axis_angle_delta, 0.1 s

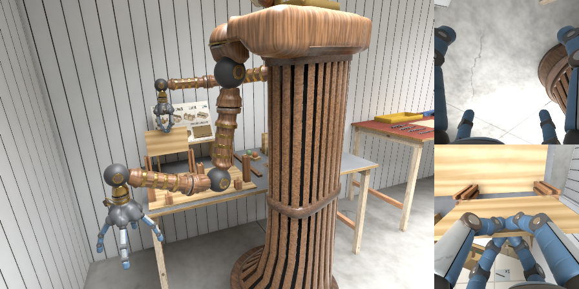R 730 245 335, 1 1 -100, 93 36 2, 8, tips 0 -13 177, 12 -3 176, -2 14 177, -13 4 177. L 160 721 78, 0 0 -100, 89 -45 0, 195, tips 0 110 179, 110 0 179, 0 -110 179, -110 0 179. Base. Camera -666 903 683, 76 -58 -30, -62 -78 -7

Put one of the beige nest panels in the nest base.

right position: 0.0 0.0 -0.3; gripper: 0.0; thumb: -0.8 2.9 -2.2; index: -3.2 2.2 -2.7; middle: 2.0 -4.0 -3.5; ring: 3.7 -2.2 -3.3
left position: 0.0 0.0 0.0
